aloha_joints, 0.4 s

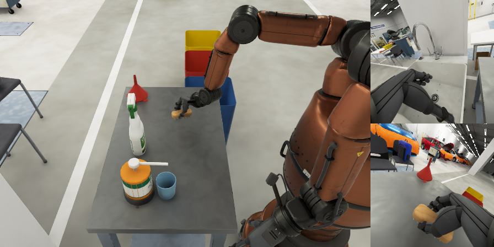R joints 21 74 -18 88 32 -37 29, 518 -436 61, 43 5 -90, 18 -98 3, 28, tips 16 16 105, 20 58 105, 4 57 105, -8 37 47. L joints -10 53 -30 131 -7 -50 50, 466 214 210, 31 -39 -87, -77 -64 1, 81, tips 13 10 103, 18 -89 104, 3 -90 105, -11 -90 102. Torso joints 369. Camera 648 472 854, -13 -72 -68, -99 17 0
[-0.169, 0.925, -0.532, 2.293, -0.121, -0.868, 0.864, 1.00, 0.013, 0.010, 0.103, 0.018, -0.089, 0.104, 0.003, -0.090, 0.105, -0.011, -0.090, 0.102, 0.360, 1.291, -0.323, 1.532, 0.561, -0.638, 0.512, 0.35, 0.016, 0.016, 0.105, 0.020, 0.058, 0.105, 0.004, 0.057, 0.105, -0.008, 0.037, 0.047, 0.369]

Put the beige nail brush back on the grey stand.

[-0.169, 0.925, -0.532, 2.294, -0.121, -0.869, 0.864, 1.00, 0.013, 0.010, 0.103, 0.018, -0.089, 0.104, 0.003, -0.090, 0.106, -0.010, -0.090, 0.102, 0.417, 1.378, -0.322, 1.424, 0.546, -0.625, 0.522, 0.17, 0.017, 0.051, 0.092, 0.018, 0.042, 0.100, 0.004, 0.040, 0.098, -0.008, 0.037, 0.047, 0.369]
